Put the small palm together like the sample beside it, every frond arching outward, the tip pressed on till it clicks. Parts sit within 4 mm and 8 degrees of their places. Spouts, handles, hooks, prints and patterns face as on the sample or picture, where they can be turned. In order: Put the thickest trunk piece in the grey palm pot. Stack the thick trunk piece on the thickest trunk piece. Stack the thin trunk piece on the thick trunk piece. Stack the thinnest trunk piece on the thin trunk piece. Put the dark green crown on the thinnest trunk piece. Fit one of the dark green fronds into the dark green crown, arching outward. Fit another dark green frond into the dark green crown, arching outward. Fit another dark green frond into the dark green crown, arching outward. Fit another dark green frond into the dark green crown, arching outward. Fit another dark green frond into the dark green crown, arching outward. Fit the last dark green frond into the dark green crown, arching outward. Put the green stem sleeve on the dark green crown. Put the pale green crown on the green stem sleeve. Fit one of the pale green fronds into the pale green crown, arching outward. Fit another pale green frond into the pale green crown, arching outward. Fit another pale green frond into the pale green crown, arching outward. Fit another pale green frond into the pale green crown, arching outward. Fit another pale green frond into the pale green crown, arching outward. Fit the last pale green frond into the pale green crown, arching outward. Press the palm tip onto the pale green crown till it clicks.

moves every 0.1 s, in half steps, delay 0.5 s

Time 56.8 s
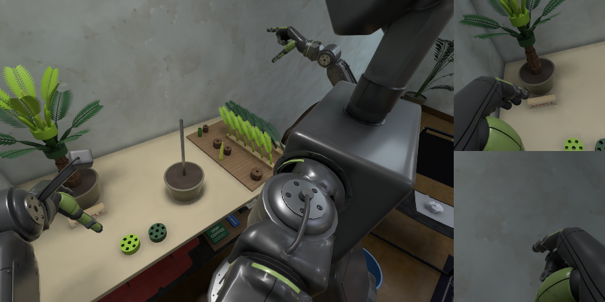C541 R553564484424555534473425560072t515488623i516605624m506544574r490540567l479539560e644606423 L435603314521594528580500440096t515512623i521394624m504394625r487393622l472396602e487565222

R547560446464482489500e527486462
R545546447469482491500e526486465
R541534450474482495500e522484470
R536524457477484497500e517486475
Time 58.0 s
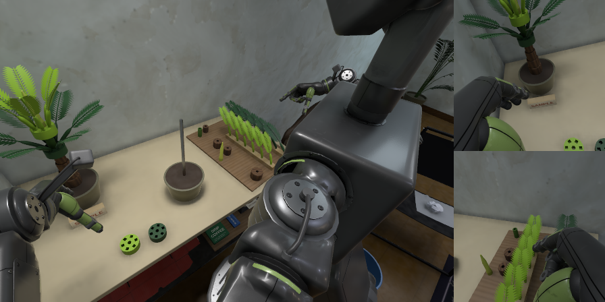C541 R581609454446573457435497576072t515488623i516605624m506544574r490540567l479539560e661602398 L435603314521594528580500440096t515512623i521394624m504394625r487393622l472396602e487565222

hold
hold
R497498501
R497498503
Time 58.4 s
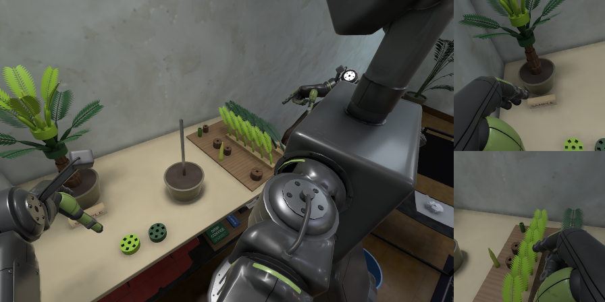C541 R584610451448571452432500573072t515488623i516605624m506544574r490540567l479539560e662601396 L436603314521594528580500440096t515512623i521394624m504394625r487393622l472396602e487565222

hold
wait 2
R492512492501496498500t500510501i499490501e490516502
R483524484503488497500t500512501i499489501e483528504
R476532479507478494500t500513501i500487501e485518513
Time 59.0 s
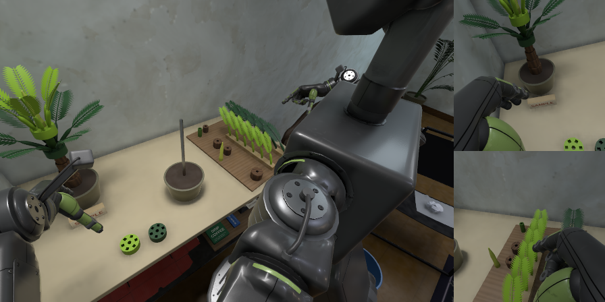C541 R584609451449571452432500573072t515488623i516605624m506544574r490540567l479539560e662601396 L435603314521594528580500440096t515512623i521394624m504394625r487393622l472396602e487565222

R471536477510470491500t500509500i500496500
R469538476516462489500t500515501i501484501m500500499r500501498l500500499
R470540474517456490500t500505500i500495500m500499500r500500499l500501500
R470540474519452491500t501516500i501483500m500500499r500500498l500500499
R468540473518452493500t500498499i500503499m500500501r500500501l500500501
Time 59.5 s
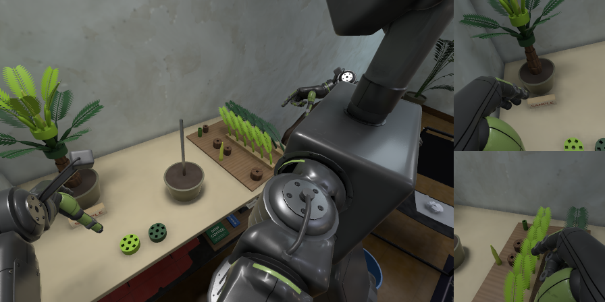C541 R582612449451572451429500570060t515496624i515597625m506544574r490540567l479539560e660604397 L436603314521594528580500440096t515512623i521394624m504394625r487393622l472396602e487565222

R469540471520454494500
R469540471521454496500i499508500r500500501
R469540471520454498500e486484542
R471540472522454501500e484482541
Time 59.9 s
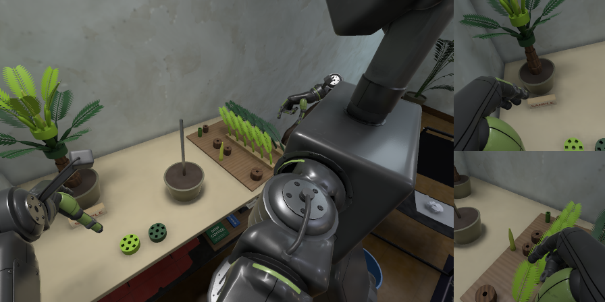C541 R576621444471580447412500548039t515509625i516584626m507544573r490540566l479539559e658603403 L435603314521594528580500440096t515512623i521394624m504394625r487393622l472396602e487565222

R472540470521454502500
R472540470520454504500
R473540471521454507500
R474540469520454509500
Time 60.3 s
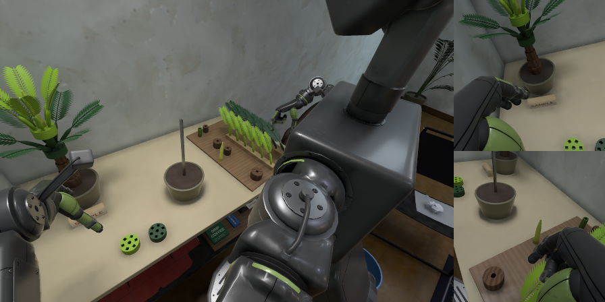C541 R570631438494589454401500513041t515508624i515586625m506544574r490540566l479539560e655601413 L435603314521594528580500440096t515512623i521394624m504394625r487393622l472396602e487565222

R474540469519454511500
R474540469519454512500
R474540469517454512500
R474540469514456513500
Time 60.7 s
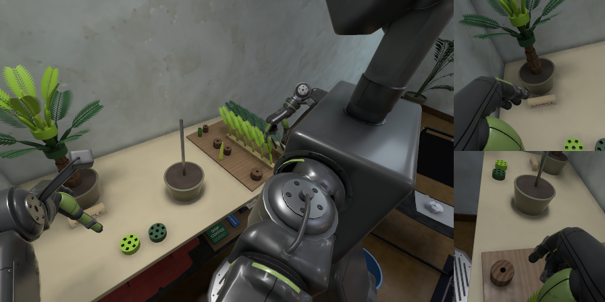C541 R564640432507595469403500477043t515508624i515587626m506544574r490540566l479539560e650598423 L435603314521594528580500440096t515512623i521394624m504394625r487393622l472396602e487565222

R475538472511462514500
R477536473508470512500
R482530477506480507500
R487522484505488504500
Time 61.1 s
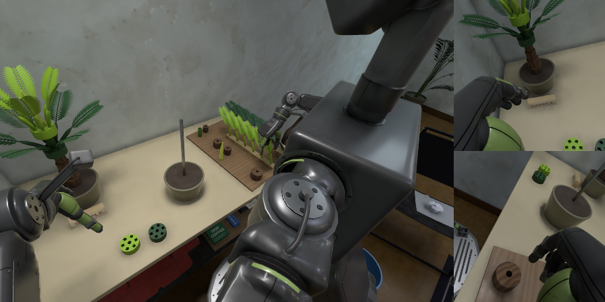C541 R559650426509599487417500444043t515508624i515587626m506544574r490540566l479539560e644598429 L435603314521594528580500440096t515512623i521394624m504394625r487393622l472396602e487565222

R493512491501494503500
hold
hold
hold
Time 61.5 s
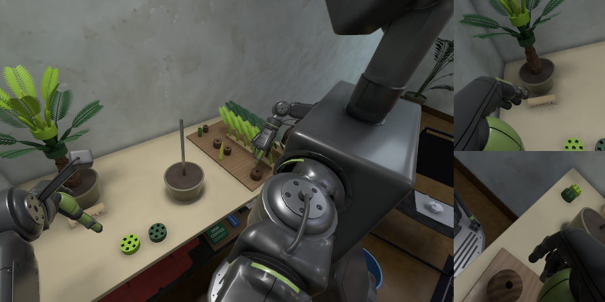C541 R553659420502600498437499422043t515508624i515587626m506544574r490540566l479539560e637605430 L435603314521594528580500440096t515512623i521394624m504394625r487393622l472396602e487565222

hold
R502498501
R504498502
hold
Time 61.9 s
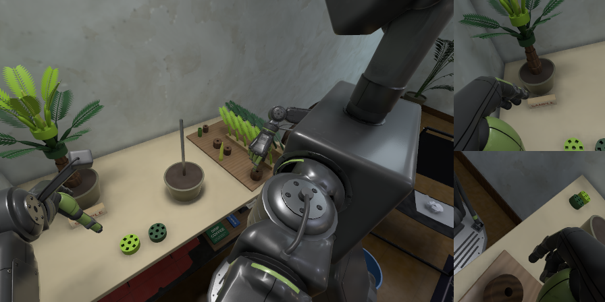C541 R550662417500600499442500418043t515508624i515587626m506544574r490540566l479539560e635609429 L435603314521594528580500440096t515512623i521394624m504394625r487393622l472396602e487565222

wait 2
R501512503
R503524503
R503532503502500501500
R501536503
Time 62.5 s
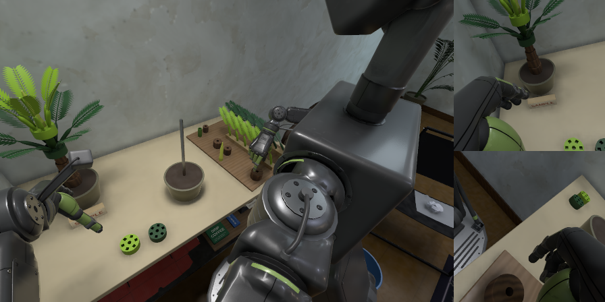C541 R551662417500600499442500419043t515508624i515587626m506544574r490540566l479539560e635608430 L435603314521594528580500440096t515512623i521394624m504394625r487393622l472396602e487565222

R499536502
R499534502
R500530500
R502524501
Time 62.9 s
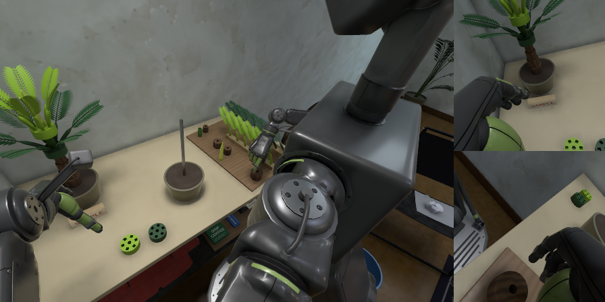C541 R551665418500600500442500419043t515508624i515587626m506544574r490540566l479539560e635609429 L435603314521594528580500440096t515512623i521394624m504394625r487393622l472396602e487565222

R502514501
hold
hold
hold
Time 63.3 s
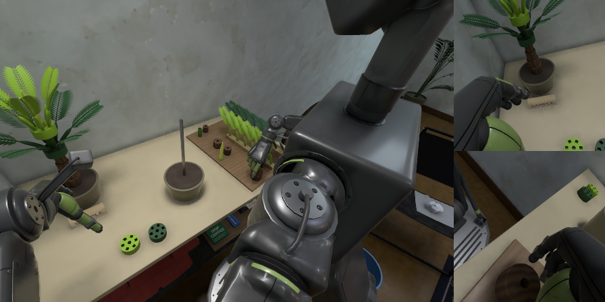C541 R551673418500600500442500419043t515508624i515587626m506544574r490540566l479539560e634612427 L435603314521594528580500440096t515512623i521394624m504394625r487393622l472396602e487565222

Rt500507501i500496500
hold
Rt500506500
Rt500503500i500496500
Rt500502500i500496500
Rt500502500i500496500
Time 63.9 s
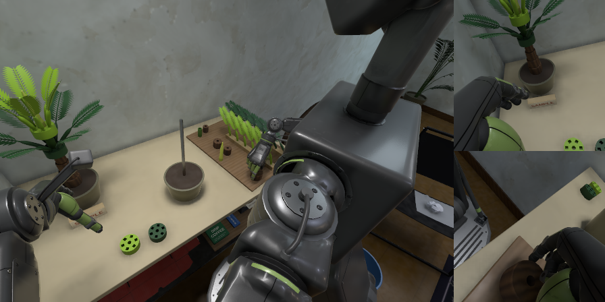C541 R551676418500600500442500419043t515508624i515587626m506544574r490540566l479539560e634614426 L435603314521594528580500440096t515512623i521394624m504394625r487393622l472396602e487565222

Rt500503500i500495500
Rt500499500i500500499
Rt500504499i501495499m500500499r500500499l500500499
Rt500510499i501490499m500500497r500500497l500500497
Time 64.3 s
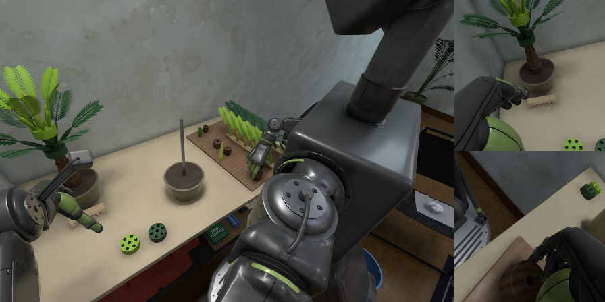C541 R551676418500600500442500419034t515514624i515583626m506544574r490540566l479539560e634614426 L435603314521594528580500440096t515512623i521394624m504394625r487393622l472396602e487565222

Rt501515498i502485499l501500497
Rm500500497r500500497
Rt501516498i501485498m500500497r500500497l501501497
Rm500500497
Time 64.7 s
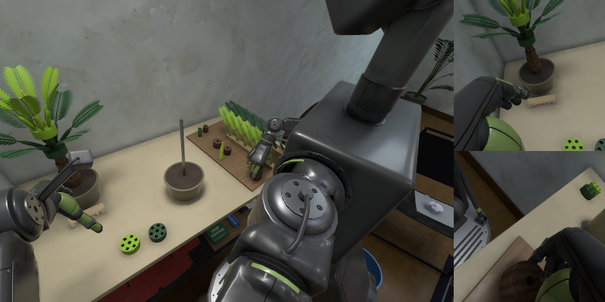C541 R551676418500600500442500419032t515515625i515579626m506544574r490540566l479539560e634614426 L435603314521594528580500440096t515512623i521394624m504394625r487393622l472396602e487565222

Rm500500497r500500497
Rm500500497r500500497l500500498
hold
R502490501m500500497r500501497l500500498
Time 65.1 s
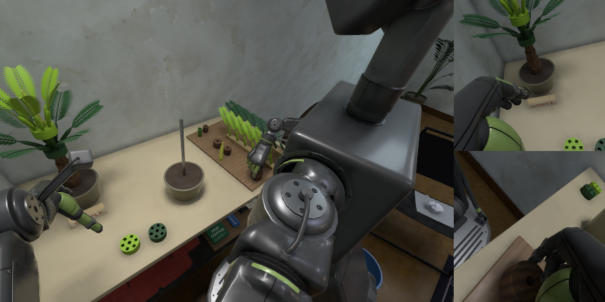C541 R551676418500600500442500419029t515516624i516578626m507544571r490540563l479539557e634614426 L435603314521594528580500440096t515512623i521394624m504394625r487393622l472396602e487565222

R502478501
R492466499m500500497l500501498
R474458495m500501498r499501499
R455446489
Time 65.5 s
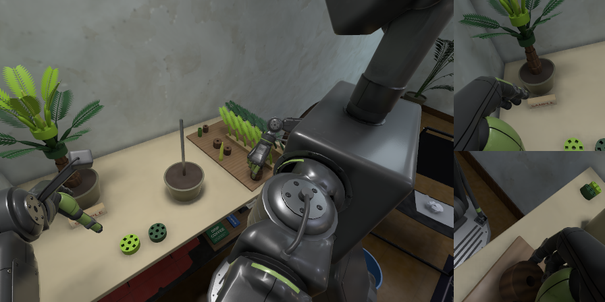C541 R551676418500600500442500419029t515517625i515578626m507544568r491540560l479540554e634614426 L435603314521594528580500440096t515512623i521394624m504394625r487393622l472396602e487565222

R439434485
R428420484r500501499l500501499
R424412484500498500500
R425408487
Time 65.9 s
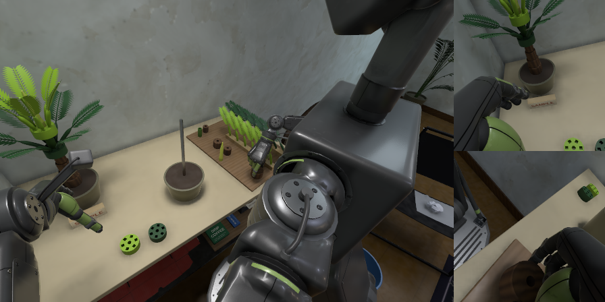C541 R551673418500600500442500419029t515517625i515578626m507544565r491541558l479540553e634612427 L435603314521594528580500440096t515512623i521394624m504394625r487393622l472396602e487565222

R427406488500502500500
R427406488500510500500
R429404489500520500500e401498516
R430404489500530500500
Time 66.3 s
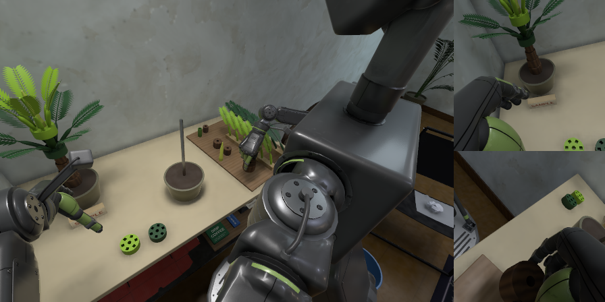C541 R538658415500600500442500419030t515517625i515578626m507545563r490542557l478541551e623616431 L435603314521594528580500440096t515512623i521394624m504394625r487393622l472396602e487565222

R430404489499536502500
R429404489499536502500
R429404489500536500500
R429404489500538500500
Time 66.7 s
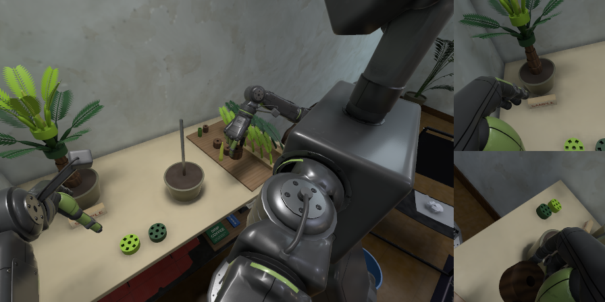C541 R521637412500600501440501420030t515517625i515578626m507545563r490542556l478542551e601617437 L435603314521594528580500440096t515512623i521394624m504394625r487393622l472396602e487565222

R428406486500538500500
R428408486500538500500e413422504
R426410485501538503500e419414500
R431418483501534503500e432414497
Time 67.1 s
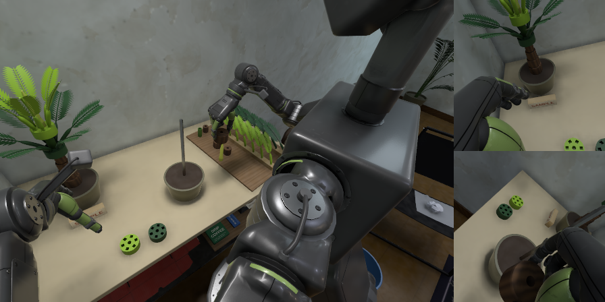C541 R504616410500600500422500437030t515517625i515578626m507545563r490542556l478542551e580613440 L435603314521594528580500440096t515512623i521394624m504394625r487393622l472396602e487565222

R440432483499526502500e443424491
R451448487499516502500
R466466492499508502500
R482480497
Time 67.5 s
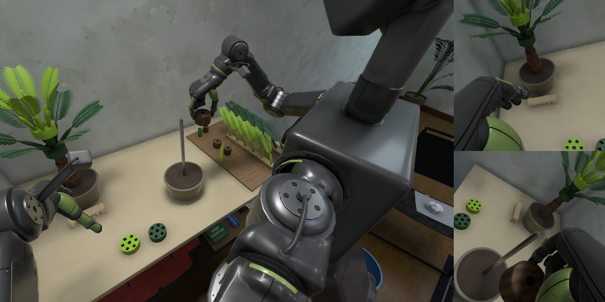C541 R488596407501600500408501462030t515517625i515578626m507545563r490542556l478542551e558598440 L435603314521594528580500440096t515512623i521394624m504394625r487393622l472396602e487565222

R494492498502502501500
R503496499
R504498500499500502500
hold
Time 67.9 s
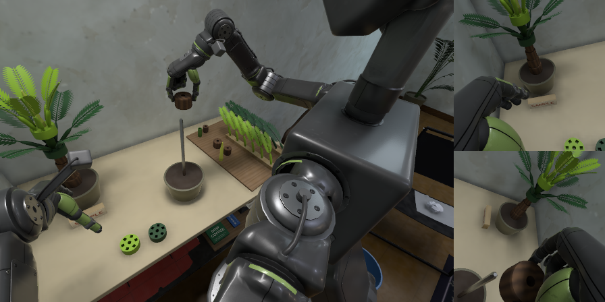C541 R473581403500600500402500481030t515517625i515578626m507545563r490542556l478542551e545582438 L435603314521594528580500440096t515512623i521394624m504394625r487393622l472396602e487565222

hold
hold
hold
hold
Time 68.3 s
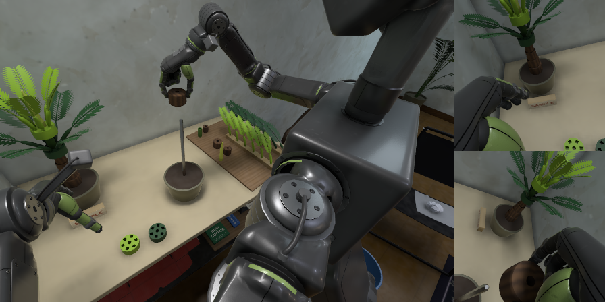C541 R470579402500600501401501483030t515517625i515578626m507545563r490542556l478542551e543580437 L435603314521594528580500440096t515512623i521394624m504394625r487393622l472396602e487565222

R506496501
hold
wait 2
R508504486
R515510471
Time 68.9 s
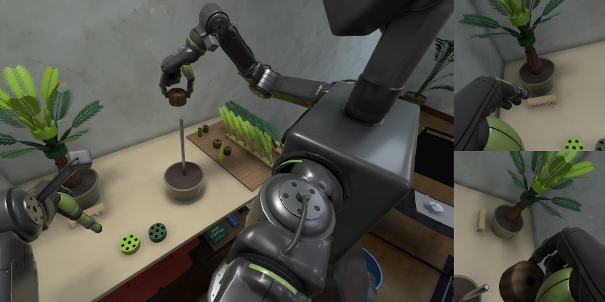C541 R470579402500600500401500483030t515517625i515578626m507545563r490542556l478542551e543580437 L435603314521594528580500440096t515512623i521394624m504394625r487393622l472396602e487565222

R515524470501500498500
R511538479
R507540490
R505532498
R504518500
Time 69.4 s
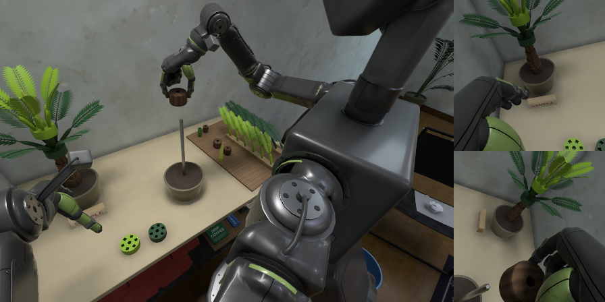C541 R471579401500600500401500483030t515517625i515578626m507545563r490542556l478542551e543581437 L435603314521594528580500440096t515512623i521394624m504394625r487393622l472396602e487565222

hold
hold
hold
R502500501
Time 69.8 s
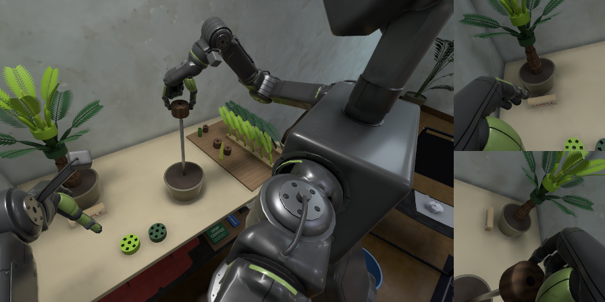C541 R473586396501600500401501483030t515517625i515578626m507545563r490542556l478542551e544586436 L435603314521594528580500440096t515512623i521394624m504394625r487393622l472396602e487565222

R502504501
R502506501
R502508501499500502500
R503508499
R504508500
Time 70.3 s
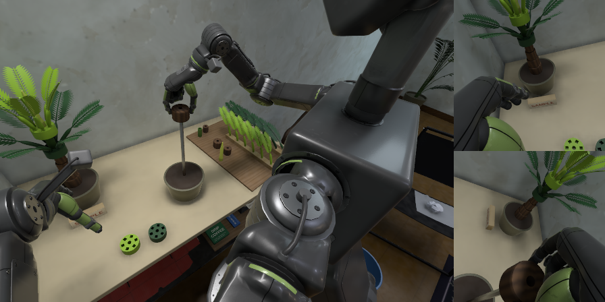C541 R473589396501600500401501483030t515517625i515578626m507545563r490542556l478542551e545588436 L435603314521594528580500440096t515512623i521394624m504394625r487393622l472396602e487565222

R504510502
R502510501
R502510501
R502510501
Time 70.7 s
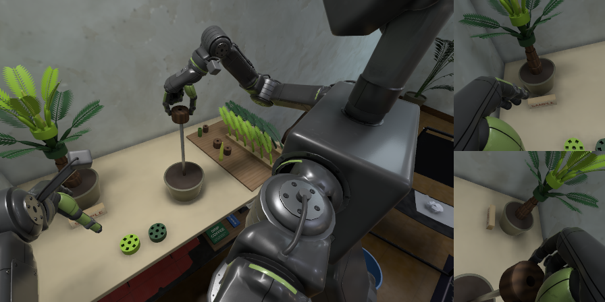C541 R473591396500600500401500483030t515517625i515578626m507545563r490542556l478542551e545589436 L435603314521594528580500440096t515512623i521394624m504394625r487393622l472396602e487565222

R502498501
hold
hold
R501496498
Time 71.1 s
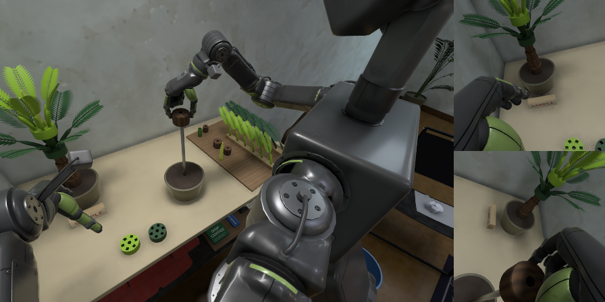C541 R473593396500600500401500483030t515516625i515577626m507545563r490542556l478542551e546590436 L435603314521594528580500440096t515512623i521394624m504394625r487393622l472396602e487565222

hold
hold
hold
hold
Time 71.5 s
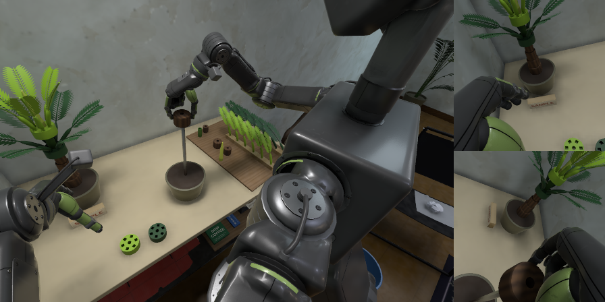C541 R474594397500600500401500483030t515515625i515576625m507545563r490542556l478542551e547591436 L435603314521594528580500440096t515512623i521394624m504394625r487393622l472396602e487565222

hold
R500498500496500500500t501515498i502489498r500501500
R500502500492500499500t501513498i501490498
R501506503486500498500t501512498i501491498
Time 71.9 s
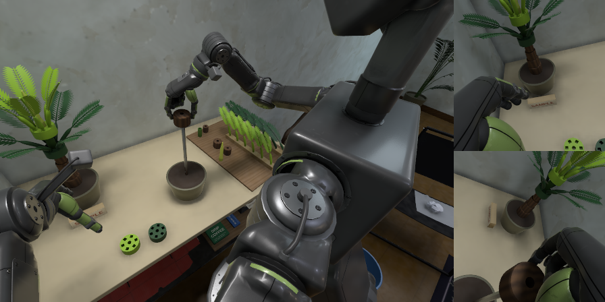C541 R474594396500600500401500483030t515515625i515576625m507545563r490542556l478542551e546591436 L435603314521594528580500440096t515512623i521394624m504394625r487393622l472396602e487565222

R502508505479500498500t501512498i501493499
R502518505473500497500i501494499
R500530504467502495500t501512499
R500540504466502494500
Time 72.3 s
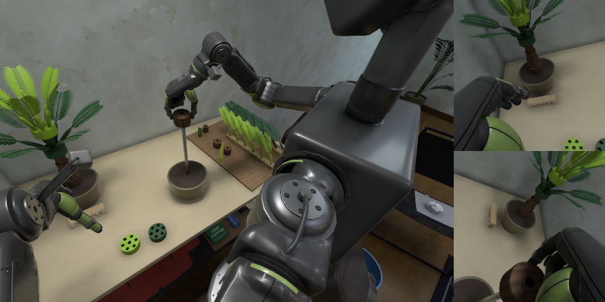C541 R474594396501600499401500483030t515515625i515576625m507545563r490542556l478542551e546591436 L435603314521594528580500440096t515512623i521394624m504394625r487393622l472396602e487565222

R499546506467500495500i500495499l500500501
R498552504477500499500
R499560502487502501500
R501564498i501496500m500500501r500500501
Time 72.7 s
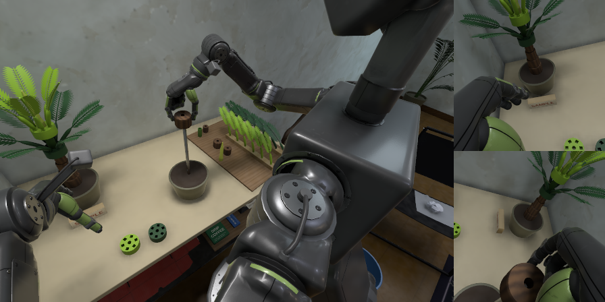C541 R474596397503599488402501483032t515513624i515574625m507545563r490543556l478542551e549595436 L435603314521594528580500440096t515512623i521394624m504394625r487393622l472396602e487565222

R501566498t500512499
R498568499
R498570499l501499500
R499570497
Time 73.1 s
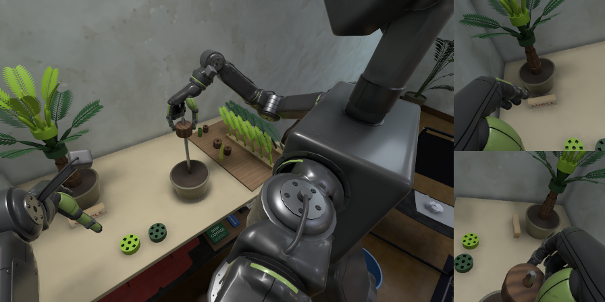C541 R474607397508593464401501483032t515512624i515574625m507545563r490543556l478542551e554604434 L435603314521594528580500440096t515512623i521394624m504394625r487393622l472396602e487565222

R500568500499500502500t500512499
R498568499
R498570499
R498570499
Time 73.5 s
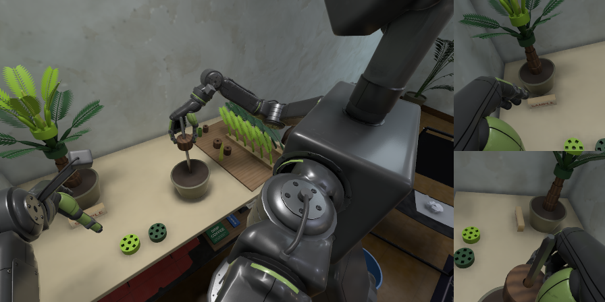C541 R474621397507592462401501484032t515512624i515574625m507545564r490543557l478542552e560612432 L435603314521594528580500440096t515512623i521394624m504394625r487393622l472396602e487565222

R497570501
R497564501
R499496502500500500500
hold
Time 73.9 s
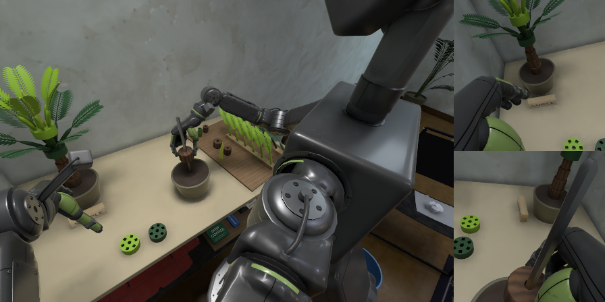C541 R474636397508592462401501483033t517511625i516573625m507545564r490543557l479541552e564617429 L435603314521594528580500440096t515512623i521394624m504394625r487393622l472396602e487565222

hold
hold
hold
hold
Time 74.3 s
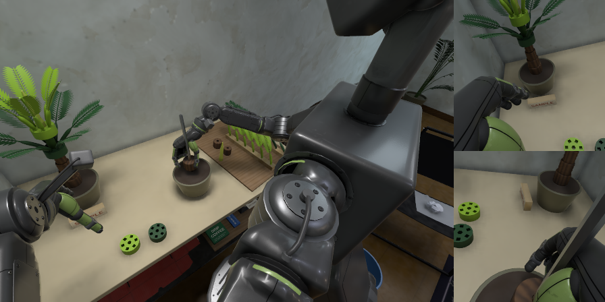C541 R475650396508592461401501484032t523510624i516570625m507545564r490543557l479541552e568622426 L436603313521594528580501440096t515512623i521394624m504394625r487393622l472396602e487565222

hold
hold
hold
hold
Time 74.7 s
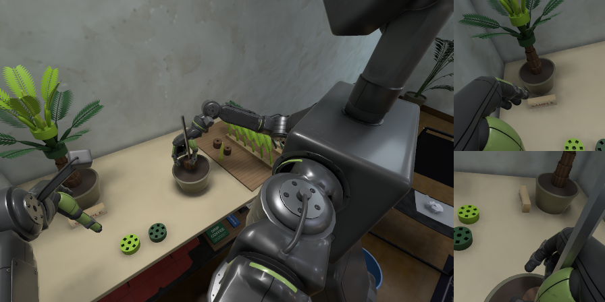C541 R474647397507591460401501484021t518521624i516570625m507545564r490543557l479541552e567621427 L435603314521594528580500440096t515512623i521394624m504394625r487393622l472396602e487565222

hold
hold
hold
hold
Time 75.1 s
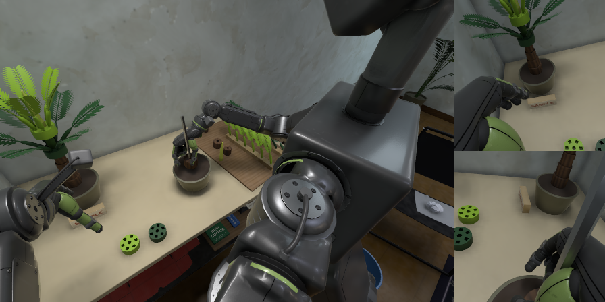C541 R474647397507591460401501484020t516523624i516570625m507545564r490543557l479541552e568621427 L435603314521594528580500440096t515512623i521394624m504394625r487393622l472396602e487565222

hold
hold
hold
hold
